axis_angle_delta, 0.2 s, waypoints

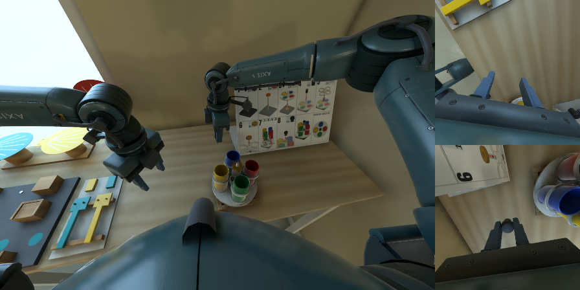R 491 -43 108, 2 1 -100, -100 -10 -2, 24. L 326 148 133, 0 -1 -100, 88 -48 1, 54. Base. Head -5 47. Camera 109 -7 472, 68 -6 -73, -9 -100 0

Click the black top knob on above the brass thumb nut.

right position: -4.2 -1.5 2.8; rotation: 0.31 0.89 -0.33 0.2; gripper: 1.4
left position: 0.0 0.0 0.0; rotation: -0.42 -0.17 0.89 0.6
base: 0.0 0.0 0.0
head: 0.1 0.0
